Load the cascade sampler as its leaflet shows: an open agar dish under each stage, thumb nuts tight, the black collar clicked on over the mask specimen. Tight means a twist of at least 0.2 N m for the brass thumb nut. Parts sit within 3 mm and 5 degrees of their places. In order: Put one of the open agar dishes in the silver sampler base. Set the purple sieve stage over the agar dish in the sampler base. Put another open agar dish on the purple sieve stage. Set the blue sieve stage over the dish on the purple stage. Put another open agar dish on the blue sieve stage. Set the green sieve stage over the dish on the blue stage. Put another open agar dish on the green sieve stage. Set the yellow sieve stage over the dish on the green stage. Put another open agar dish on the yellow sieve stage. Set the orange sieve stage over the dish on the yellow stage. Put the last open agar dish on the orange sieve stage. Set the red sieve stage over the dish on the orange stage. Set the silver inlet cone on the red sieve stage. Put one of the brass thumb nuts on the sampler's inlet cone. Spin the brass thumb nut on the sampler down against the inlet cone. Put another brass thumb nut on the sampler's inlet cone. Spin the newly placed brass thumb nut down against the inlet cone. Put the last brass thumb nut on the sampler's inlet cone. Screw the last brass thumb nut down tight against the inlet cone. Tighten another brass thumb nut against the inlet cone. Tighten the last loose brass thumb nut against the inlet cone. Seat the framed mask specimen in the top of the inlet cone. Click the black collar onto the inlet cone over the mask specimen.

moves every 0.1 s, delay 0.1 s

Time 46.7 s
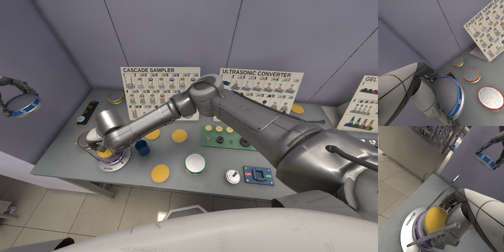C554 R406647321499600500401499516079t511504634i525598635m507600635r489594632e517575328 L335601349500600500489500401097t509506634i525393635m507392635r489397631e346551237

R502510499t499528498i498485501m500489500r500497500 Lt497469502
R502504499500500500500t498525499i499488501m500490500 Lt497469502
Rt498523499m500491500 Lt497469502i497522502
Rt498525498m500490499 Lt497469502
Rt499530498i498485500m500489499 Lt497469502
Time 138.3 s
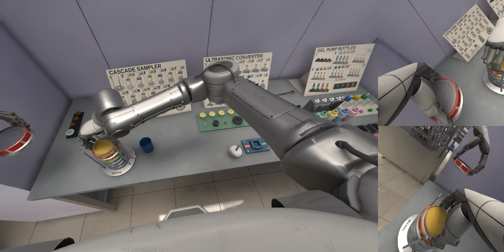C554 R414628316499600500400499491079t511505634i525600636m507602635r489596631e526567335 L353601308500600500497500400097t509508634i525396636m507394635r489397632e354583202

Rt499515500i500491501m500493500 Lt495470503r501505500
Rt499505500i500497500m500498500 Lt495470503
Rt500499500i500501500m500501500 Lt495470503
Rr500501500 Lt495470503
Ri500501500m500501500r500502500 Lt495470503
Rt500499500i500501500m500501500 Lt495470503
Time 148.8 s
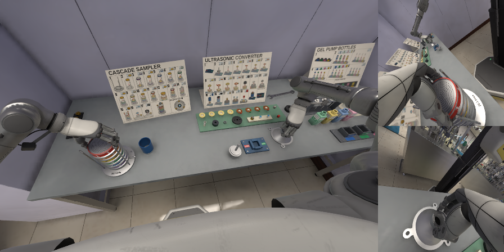C554 R632659352500600500448500415039t514523634i526578635m506577635r489543566e633566301 L413627315500600502402501481096t509508633i525397636m507395636r489398632e355595234

R500497499t501522495i498489498m501489497r500501497 Lt493467502
Rt500519496i499491498m501491497 Lt493467502
R499498499t500518496i499489498r500501498 Lt493467502
Rt500518496i499490498 Lt493467502
Rt500519496r500502499 Lt493470503i498513502m500514500
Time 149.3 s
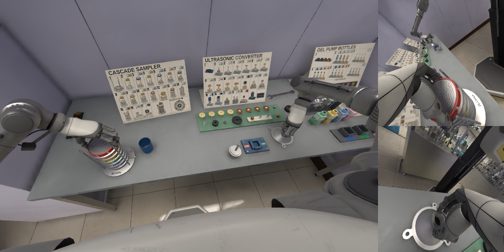C554 R632658352500600500448500415040t514522634i526579635m507578635r489545561e633566301 L412627315500600502402501481096t509508633i525397636m507395636r489398632e355595234

Rt500520495i498489497m499490497 Lt497487502i499506501m500506500r500502500
Rt500521495 L499500499t500501500i500500499m500500501r500499500
Rt501522495i498488498m500489497 Li500499500m500499500
Rt501525494i498487498m500488497 Lr500499500
Rt501527493i498486497m500487496 L499500499t500499501i500499501m500499500r500499500
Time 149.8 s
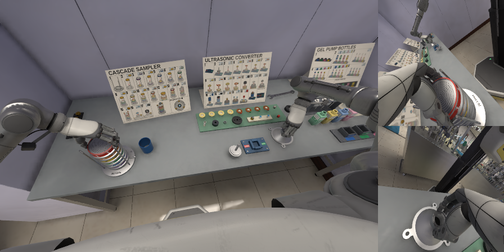C554 R632658352500600500448500415040t514522634i526578635m507577635r489547560e633566301 L412627315500600502402501481101t509511633i526395635m507393636r489396632e355595234

Rt501526494m500488496 Lt500501500i500499500m500498500r500498500
Rt500524494i498488497m500489496 Lt500504498i500494499m500493499r500493500
Rt500522495 Li499491498r500491499
Rt500521495i498489498m500490497 Lt500501499i499493498m500496499r500492499
R500490498t500521495i498490498m500491497 L499491499t500499500r500496499
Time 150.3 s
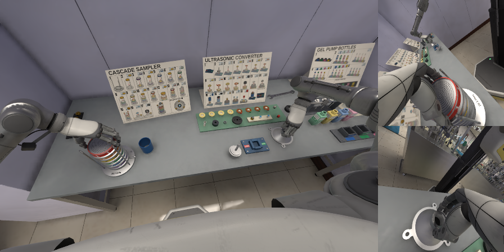C554 R632658352500600500448500415040t514522634i526578635m507577635r489547560e633566301 L412627315500600502402501481104t508514631i525388635m507387635r489390632e355595234

R499478498t500521495e504486500 L499480499t500498501
R498463499t500520495e507477496 L499466498500498500500t500498501
R497452498500502500500t500521495i499489497m500490497e509472493 L499456498500496500500
R492446497500503500500t500522495 L497452500500491500500
R484447496499504501500t500524494i499488497m500489496 L495453502499485500500
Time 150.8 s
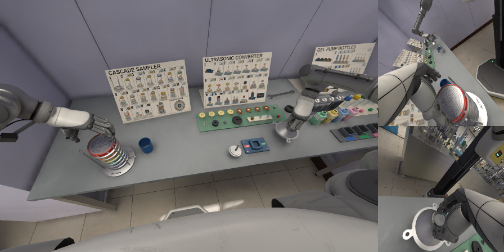C554 R631642352500600501446501416040t514522634i526578635m507577635r489547560e637556298 L412611315500600502403500477104t509512632i525385634m507386635r489386631e353589236

R472453494499504501500t500526493i498487497m500488496 L489456506499482499500i500501500e493479504
R462460493499504501500t500526493 L484458509500482499500e494480504
R454471492500504500500t500527493 L477464514500482500500
R449479491500504501500t500527493 L471471517500482500500
R446485490499504501500t500526493 L466478521500482500500
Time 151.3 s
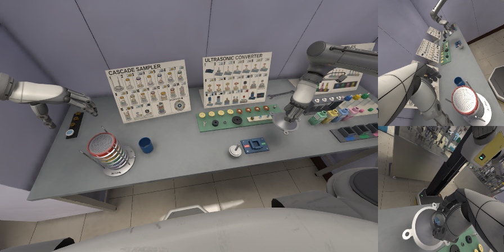C554 R613621349501600501440501420039t514522634i526578635m507577635r489547560e641543292 L404589321500600501416500446104t509511632i525386634m507386635r489386631e348577238

R446487490499504501500t500526493e496496507 L464485522500482500500
R445489490500504501500t500525493e495495508 L462491524501481500500
R445489490500505501500t500525494 L461496524501481501500
R445489489500505501500t500525494 L461499524500482501500
R445489490500504502500t500525494 L462499525501482501500
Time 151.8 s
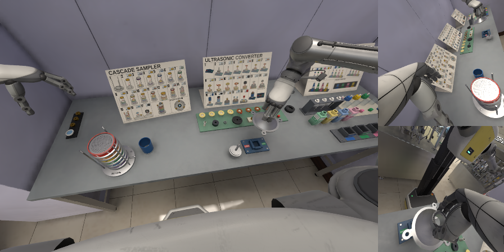C554 R585615345501600500434501425040t514522634i526578635m507577635r489547560e640540294 L385584334500600500438500421104t509511632i525386634m507386635r489386631e347570238

R445489490500504502500t500525494 L462500525501481501500
R445489490500504501500t500524494i498488497m499489496 L461500525501481501500
R445490490500504501500t500524494e484504523 L462500524501482501500
R445490490500504501500t500524495i498488498m500489497e483503523 L462500524501482501500
R446489490500504502500t500525494e482505523 L462501525501482501500
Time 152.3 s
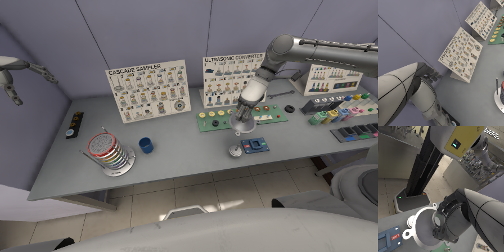C554 R559611340501600501430501429040t514522634i526578635m507577635r489547560e634542302 L366583346500600500465500406104t509511632i525386634m507386635r489386631e348569244

R446489490500504502500t500525494e479507525 L462502525501481502500
R446489491500505501500t500524494e475507528 L463505524500481502500
R445489490500505501500t499522495m499489497e471505529 L464509524500482501500
R445489490500504502500t499521495i498489497m499490496e471504527 L466516523501482501500
R445489489500504502500t499520496m500490497e467505528 L468524521501482502500
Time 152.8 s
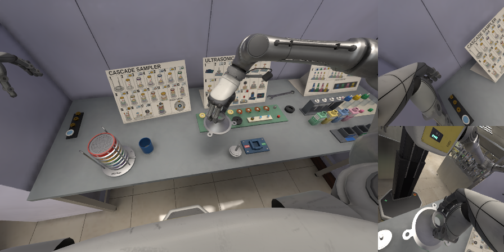C554 R530605336501600500424501435040t514522634i526578636m507577635r489547560e623544315 L346585360501600499499499400104t509511632i525386634m507386635r489386631e350568254

R445488490500504501500t499520496i499490498m500491497e464503528 L472528518501482502500e507506511
R446490489500504501500t499522495i499489498m500490497e461503527 L479537514500481502500e512521516
R446489490500504501500t499524494e459501525 L485540510501481502500e509518512
R446489490500504501500t499524495e456500524 L491545507501482501500e513529510
R446489489501504502500t499523495e456499521 L495545503500482502500
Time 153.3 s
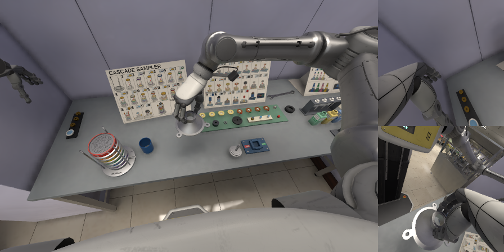C554 R499600330501600500419501441040t514522634i526578635m507577635r489547560e604545329 L331605370500600500536500407104t509511632i525386634m507386635r489386631e355575261

R446489489501504502500t499522495e453498519 L500548500500482501500
R445488490500505501500t499522495 L502547499500482501500
R445488490500505501500t499521495m500491497 L502548499500482501500
R445489490501504502500t499521495i498490498 L503547500500482501500
R447490490501504501500t498521495e450494508 L503547499500482501500
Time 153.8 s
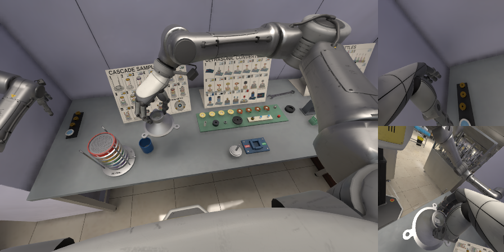C554 R472594326501600500415501447040t514522634i526578635m507577635r489547560e579542339 L330626370501600500562500422104t509511632i525386634m507386635r489386631e362590264

R446489489500504501500t498521495e448491505 L503547499500482501500
R446488489500504502500t498521495 L503546499500482501500
R446489489501504501500t498521495i499489498m500490497 L504540499500486501500
R446489490501504501500t498522495 L504531499500492501500
R446489490501504501500t498521495 L503518499
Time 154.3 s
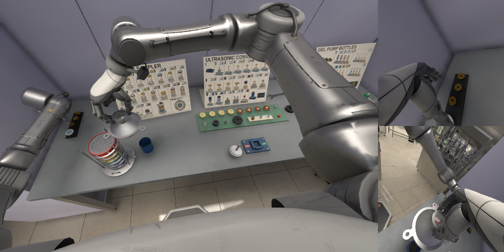C554 R441588321501600500412501453040t514522634i526578636m507577635r489547560e552537341 L330652370501600500584500446104t509511632i525386634m507386635r489386631e372601268

R446489489501505502500t498521495 L502507498
R449496489500505502500t498520495i498490498m500491497e450497488
R453507490500504501500t498520495
R467517493501503501500t498520495
R485523496t498522495i498489498m500490497
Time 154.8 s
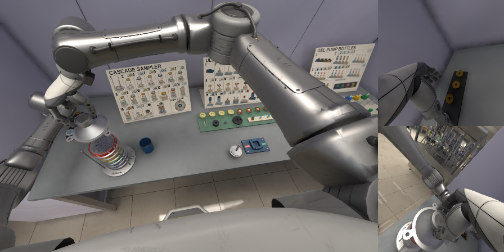C554 R415589317501600499408501460040t514522634i526578636m507577635r489547560e526535336 L331656370500600500585500447104t509511632i525386634m507386635r489386631e375603270

R497517499t498523494i498488497
Rt498524494
Rt498523494
Rt498524494
Rt498524494m500489496
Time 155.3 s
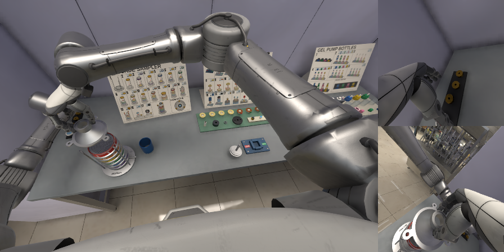C554 R412594317500600500408500461040t514522634i526578635m507577635r489547560e522540335 L331656370500600500585500447104t509511632i525386634m507386635r489386631e374603269

Rt498525494
R502499499t498525494
Rt498525494
R502499499t498525494 L502497499
R503499499t498525494 L503497499
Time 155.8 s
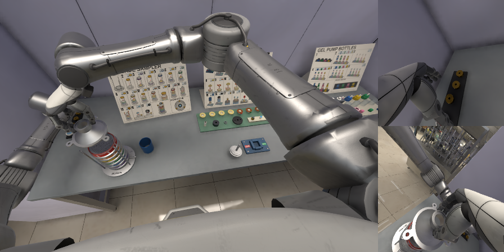C554 R412595317500600500408500461040t514522634i526578635m507577635r489547560e522540335 L331656370500600500585500447104t509511632i525386634m507386635r489386631e374603269

R504499499t498525494 L503497499
Rt498525494
R502499499t498525494
Rt498525494
Rt498525494
Rt498525494
Rt498525494 Li501500501r499517501
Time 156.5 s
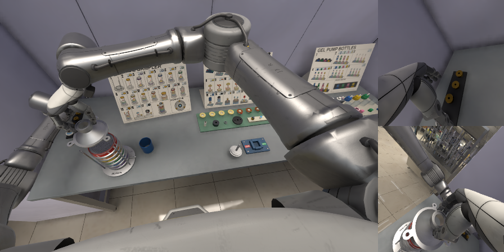C554 R413595317500600500408500461040t514522634i526578635m507577635r489547560e523540335 L331655370500600500585500447104t509511632i525386634m507386635r489386631e375603269

Rt498525494 Lt500499501i501501501m500501500r498547491
Rt498525494 Lr500566461
Rt498525494m500489497 Lr501550444
Rt498525494 Lr502521453
Rt498525494
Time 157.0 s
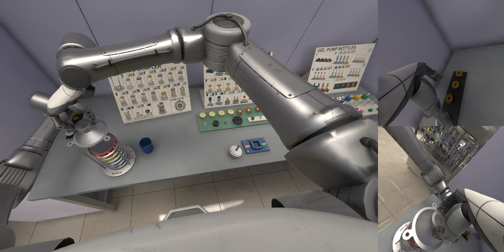C554 R413595317500600500408500461040t514522634i526578635m507577635r489547560e523540335 L331655370500600500585500447104t509511633i525390636m507387635r489457584e375603269

Rt498525493
Rt497525494 Lt500497501i500498500m500502501
R501507499500501500500t497524494 L501499499t501493501i500502500m500506501
R501517499499502500500t497524494 L501500499t502490501i500506500m500509500
R501524499t497524494 L501501499t502489500i500509500m500510500
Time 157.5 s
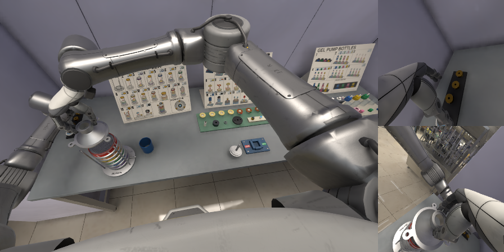C554 R413597317500600500408500462040t514522634i526578635m507577635r489547560e523541336 L331656371500600500585500447098t509505634i525392636m507391636r489457572e374603270

R501525499499502500500t497524494e497515499 Lt502491500i500509500m500510500
R502520499t497523494e497512499 L501500498t502491500i500510500m500511500
R502513499t497523494e498509499 L501500498t502491500i500510500m500511500
R502510498t497523494 L501500499t502489500i500510500m500511500
R502509498t497524494 L502501499t502490500i500510500m500511500
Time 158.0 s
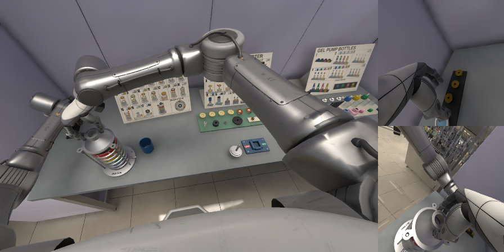C554 R413609317501600499407500464040t514522634i526578635m507577635r489547560e523548335 L331658370500600500585500447066t512490634i525408636m507408635r489457572e375604269

R501510499t497524494i499489498 Lt502490500i500511500m500511500
R501509500t497524494 L501500499t501491500i500511500m500511500
R502505499t497524494 L501501499t501491500i500511500m500511500
R502501498t497523494 Lt501491500i500511500m500511500
Rt497522495m499490497 L502500499t502490500i500506500m500505500
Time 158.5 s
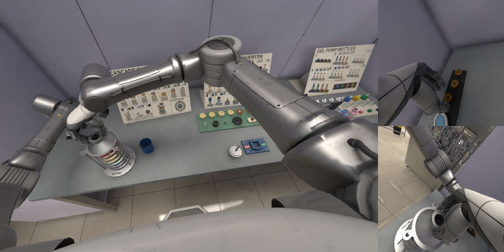C554 R413614317500600499407500464040t514522634i526578636m508577635r489547560e522551335 L331659370500600500585500447033t514475634i525425636m506426636r489457572e376604270

Rt497522495 L501501499t500497500i500506500m500505500
Rt497522495 L501508499t501497500
R501499499t497522495 L501515498i500502499m500502499
Rt497522495 L501515498t501489497i500506498m500505498r500499498e504505506
Rt497522495 L501511499t500499500i500501500m500501500r500499500
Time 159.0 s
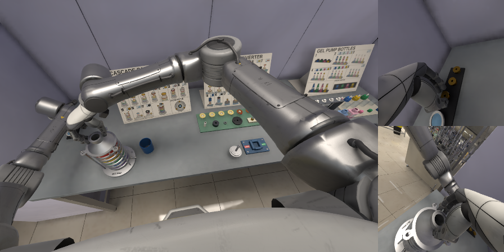C554 R413614317500600499407500464040t514522634i526578635m507577635r489547560e522551335 L331663370500600500585500447020t515468634i525432636m506432635r489457572e377606270

Rt497522495 L501505499t500496499i500502500m500501500
Rt497522495 Lt500493499m500502500r500500499
Rt497522495 Lt501490498i499504499m500504499r500500497
Rt497522495m500490497 Lt501490497m500505498
Rt497522495 Lt501489497i499506498m500506498r500500497
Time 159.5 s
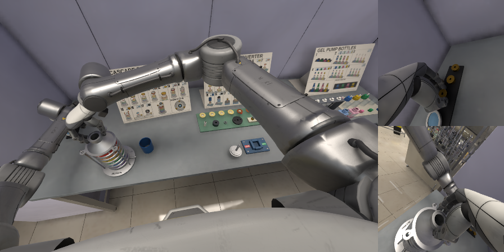C554 R413613317500600499407500464040t514522634i526578636m507577635r489547560e522551335 L331665370500600500585500447018t516467634i526433635m506433635r489456570e377606271

Rt497522495 Lt501488497r500500497
Rt497522495 Lt501488497i499507498m500506498r500500497
Rt497522495 Lt501488497i499506498r500500497
R501500499t497519496i498491498m500491497 Lt501490497i499505498m500505498r500499497
Rt498508499i499496499m500496499 Lt501491498i499504499r500499497
Rt500499500i500501500m500501500 Lt501491498m500504498r500499497
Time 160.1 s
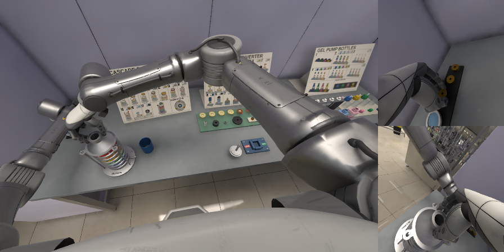C554 R413613317500600499407500464040t514522634i526578635m507577635r489547560e522551335 L331665370500600500585500447017t516467634i526434635m506433635r489456564e377606271

Lt501490498i499505499
Ri500501500m500501500 Lt501490498r500499498
Rt500500499i500501500m500501500 Lt501491498
Rt500498500i500502500m500502500 Lt501492498i499504499m500504499r500499499
Rt499495500i500506500m500507500r500499502 Lt501494498i499503499m500503499
Rt499493500i500507500m500508500r500498506 Lr500500501
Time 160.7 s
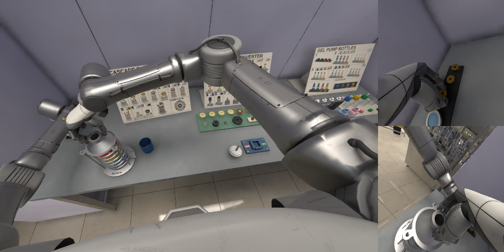C554 R412613317500600499407500464045t513519634i526581636m507580635r489547560e522551335 L331665370500600500585500447017t516467634i526433635m507433635r489454560e377606271

Rt499496500r500497507 Lt501495499m500503499r500501503
Ri499502500r500498507 Lt501492498i500504499m500504499
Ri499501500r500499505 Lt501488497i499506498m500506498r500500501
Rt500501500 Lt501488497r500499499
Rr500500502 Lt501489497m500505498r500499498
